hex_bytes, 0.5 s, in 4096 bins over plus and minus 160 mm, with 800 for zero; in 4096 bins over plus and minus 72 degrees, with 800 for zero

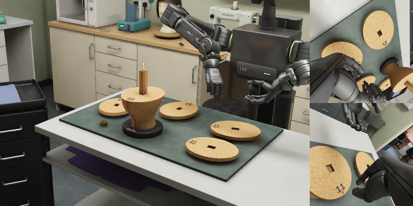R 251 582 1572, 0 100 -1, 15 -1 -99, 2, tips 13 27 105, 14 47 106, 5 36 63, -8 34 56, -18 33 50. L 349 511 1462, -91 -3 41, 5 -100 3, 45, tips 13 -11 105, 17 -68 105, 3 -68 106, -11 -68 102, -23 -70 92. Base. Camera 1591, 1 36 93, 100 -2 0

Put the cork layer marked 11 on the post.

89D8108B78008008005EF7FF6B07FD80394E80080080080080080080080080080080080080080080080070C800800800800800800800800800800800800800800800800800800
